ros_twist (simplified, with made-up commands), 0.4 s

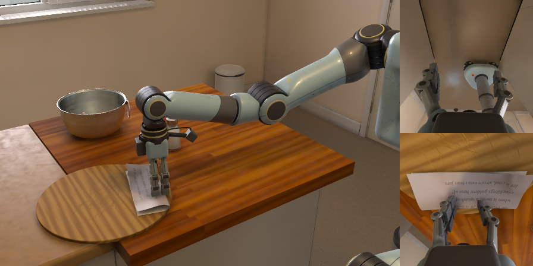R 655 -364 929, -1 0 -100, -27 -96 0, 49. L 608 241 856, -10 0 -99, 0 -100 0, 104. Camera 1105 507 1565, -50 -75 -45, -83 55 0

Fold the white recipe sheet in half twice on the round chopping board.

right_twist: {linear: {x: 0.001, y: 0.000, z: -0.003}, angular: {x: 0.01, y: -0.01, z: 0.00}}
right_gripper: {position: 0.038}
left_twist: {linear: {x: 0.000, y: 0.001, z: 0.000}, angular: {x: 0.00, y: 0.00, z: 0.00}}
left_gripper: {position: 0.104}
